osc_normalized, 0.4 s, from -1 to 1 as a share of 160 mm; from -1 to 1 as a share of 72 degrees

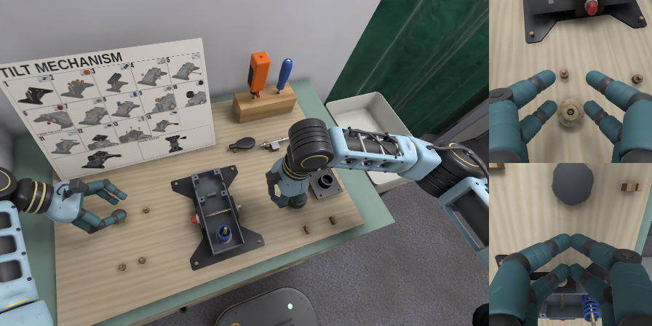R 427 -39 113, 0 0 -100, -100 0 0, 0, tips 19 -6 130, 19 7 130, -19 5 131, -19 -8 131. L 516 336 85, -12 -70 -70, -98 17 -1, 29, tips 19 23 131, 19 -23 131, -19 -23 131, -19 23 131. Base. Camera 253 182 692, 42 -25 -87, -33 -94 11

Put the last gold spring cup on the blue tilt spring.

[0.000, 0.000, 0.000, 0.000, 0.000, 0.000, 0.99, 0.000, 0.000, 0.000, 0.000, 0.000, 0.000, 0.000, 0.000, 0.000, 0.000, 0.000, 0.000, 0.000, 0.005, -0.002, -0.003, 0.002, 0.000, 0.47, 0.000, 0.000, 0.000, 0.000, 0.000, 0.000, 0.000, 0.000, 0.000, 0.000, 0.000, 0.000, 0.000, 0.000, 0.000]
